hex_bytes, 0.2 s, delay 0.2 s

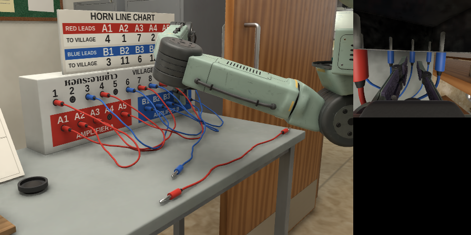R 20 240 1240, 3 90 43, 58 -36 73, 22. Base. Camera 324, 0 25 97, 100 1 0

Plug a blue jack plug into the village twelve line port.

78579D61284C82C766D04800800800
